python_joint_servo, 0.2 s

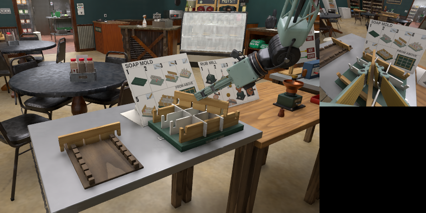R joints 39 41 112 92 46 35, 829 -327 173, 71 36 -60, 44 -90 -1, 11. Torso joints 146. Base. Camera 117 307 510, 79 -48 -38, -52 -85 1
arm.servo_j([0.676, 0.716, 1.952, 1.602, 0.810, 0.617])
arm.gripper.move(0.011)
torso.move(0.146)
base.move(0.000, 0.000, 0.000)

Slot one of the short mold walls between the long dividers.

arm.servo_j([0.688, 0.715, 1.948, 1.750, 0.727, 0.605])
arm.gripper.move(0.000)
